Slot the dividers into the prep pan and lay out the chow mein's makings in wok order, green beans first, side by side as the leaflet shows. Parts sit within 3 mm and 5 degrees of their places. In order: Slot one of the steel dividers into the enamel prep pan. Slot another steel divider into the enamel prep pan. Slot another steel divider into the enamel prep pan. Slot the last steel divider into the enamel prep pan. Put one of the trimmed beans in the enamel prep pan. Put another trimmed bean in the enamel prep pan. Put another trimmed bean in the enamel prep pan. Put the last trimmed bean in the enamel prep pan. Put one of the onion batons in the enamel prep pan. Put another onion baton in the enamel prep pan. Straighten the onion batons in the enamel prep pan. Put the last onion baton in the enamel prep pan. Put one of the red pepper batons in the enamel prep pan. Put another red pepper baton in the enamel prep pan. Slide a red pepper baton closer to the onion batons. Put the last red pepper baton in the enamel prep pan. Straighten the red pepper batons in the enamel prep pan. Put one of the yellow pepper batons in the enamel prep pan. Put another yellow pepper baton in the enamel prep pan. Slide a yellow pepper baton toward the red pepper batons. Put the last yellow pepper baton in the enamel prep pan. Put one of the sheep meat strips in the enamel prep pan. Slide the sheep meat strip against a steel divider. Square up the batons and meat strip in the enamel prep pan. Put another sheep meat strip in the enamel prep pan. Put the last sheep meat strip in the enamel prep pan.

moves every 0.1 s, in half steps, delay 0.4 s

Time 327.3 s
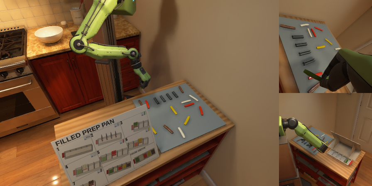C544 R510672449486599496583510445000t515536625i516553626m506545564r490542557e429601448

B500500578
B500500578
B500500574
B500500570
B500500565
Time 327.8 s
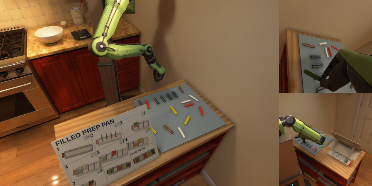C544 R535672467488599492595510471000t515536625i516553626m506545564r490542557e457601443

B500500558
B500500550
B500500540
B500500531
B500500520
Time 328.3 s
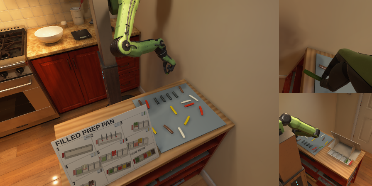C544 R553672489490599489600510497000t515536625i516553626m506545564r490542557e483601445

B500500510
R498500498 B498500502
B493500499
B486500497
B480500496
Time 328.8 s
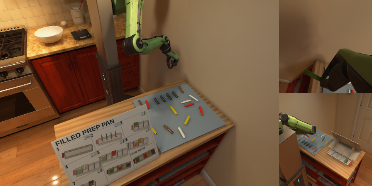C544 R559672500492599488599510510000t515536625i516553626m506545564r490542557e493601448

B474500495
B467500495
Rt502509497 B461500494
B456500493
B451500492
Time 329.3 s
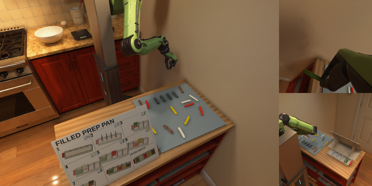C544 R552672496491599488599510509000t515536625i516553626m506545564r490542557e485601443

B447501492
B443501491
B439501492
B435500492
B432501491
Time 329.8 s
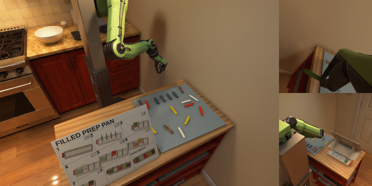C544 R530672483491599488599510507000t515536624i516553626m506545564r490542557e461601430

B430501489
B430501490
B428501491
B428501490
B428500491
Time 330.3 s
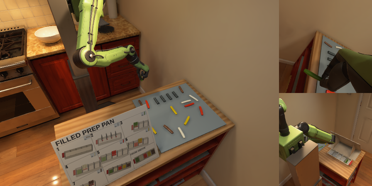C544 R497672463491599488599510503000t515536624i516553626m506545564r490542557e425601413

B429500491
B431501489
B433501488
B435501491
B438500492
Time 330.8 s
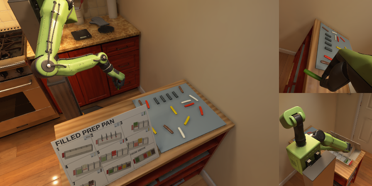C544 R459672444490599489600510499000t515536624i516553626m506545564r490542557e385601396

B442500493
B446500492
B451500492
B456500493
B462500494
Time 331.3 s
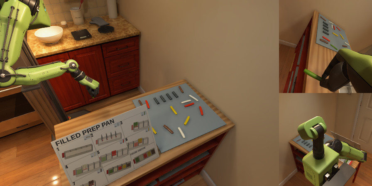C544 R424672427490599489599509496000t515536624i516553626m506545564r490542557e349601383

B467500494
B473500495
B479500497
B486500498
B492500499
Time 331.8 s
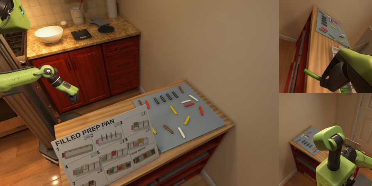C544 R401672417490599490599509493000t515536624i516553626m506545564r490542557e328601375

hold
hold
hold
hold
hold
